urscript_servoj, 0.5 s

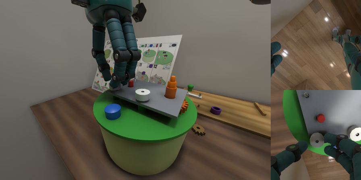R joints 93 38 -60 108 93 -100 -122, 380 -21 167, 0 1 -100, -85 -53 -1, 26, tips 0 -22 145, 12 21 147, -12 21 147. L joints 90 128 -55 127 -56 101 -63, 233 419 302, 1 0 -100, -1 -100 0, 112, tips 0 65 146, 12 -64 147, -12 -64 147. Torso joints 478. Base. Head -14 24. Camera 198 -22 216, 89 -22 -41, -24 -97 0
servoj([1.6161, 0.6664, -1.0508, 1.8913, 1.6268, -1.7491, -2.1369]) # right
rq_move(203) # right
set_thumb([0.000, -0.022, 0.145]) # right
set_index([0.012, 0.021, 0.147]) # right
set_middle([-0.012, 0.021, 0.147]) # right
servoj([1.5747, 2.2276, -0.9686, 2.2104, -0.9739, 1.7610, -1.1051]) # left
rq_move(28) # left
set_thumb([0.000, 0.065, 0.146]) # left
set_index([0.012, -0.064, 0.147]) # left
set_middle([-0.012, -0.064, 0.147]) # left
set_torso([0.478])
set_base([0.000, 0.000, 0.0000])
set_head([-0.2444, 0.4208])

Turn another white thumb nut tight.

servoj([1.6180, 0.6718, -1.0562, 1.8919, 1.6333, -1.7452, -2.5557]) # right
set_thumb([0.000, 0.066, 0.146]) # left
set_middle([-0.012, -0.065, 0.147]) # left
set_base([0.000, 0.000, -0.0002])
